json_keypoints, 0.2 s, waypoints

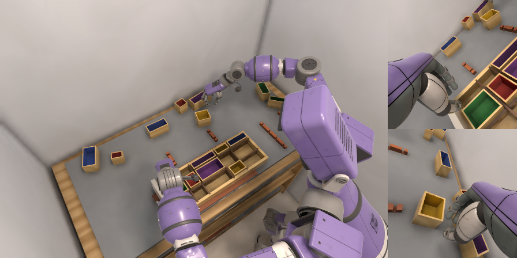R 601 -334 120, 0 1 -100, 88 47 0, 17, tips 15 31 124, 24 63 125, 6 63 126, -10 40 67. L 569 140 184, 0 0 -100, -71 71 1, 20, tips 14 -29 124, 21 -66 126, 4 -62 126, -10 -40 66. Base. Camera 299 485 1104, 26 -52 -81, -90 -44 0
{"right": {"points": [600.9, -334.9, 240.5, 584.5, -342.9, 120.4, 617.3, -325.4, 120.6], "thumb": [15.1, 30.7, 124.5], "index": [23.7, 62.7, 125.3], "middle": [6.3, 63.1, 125.6], "ring": [-10.1, 40.3, 66.5]}, "left": {"points": [569.8, 139.3, 304.2, 555.2, 153.7, 184.3, 583.4, 125.7, 184.1], "thumb": [14.2, -29.5, 124.2], "index": [21.2, -66.0, 125.5], "middle": [4.1, -62.4, 125.6], "ring": [-10.0, -40.2, 65.7]}, "base": [0.0, 0.0, 0.000]}

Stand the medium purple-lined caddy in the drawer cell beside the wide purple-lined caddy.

{"right": {"points": [633.6, -353.7, 241.7, 615.8, -355.9, 121.7, 652.4, -351.9, 121.8], "thumb": [15.2, 30.7, 124.1], "index": [23.7, 62.8, 125.5], "middle": [6.3, 62.3, 125.2], "ring": [-10.0, 40.3, 66.8]}, "left": {"points": [569.8, 139.5, 304.7, 555.4, 153.6, 184.8, 583.2, 125.9, 184.6], "thumb": [14.3, -29.2, 124.2]}, "base": [-0.1, 0.1, 0.000]}
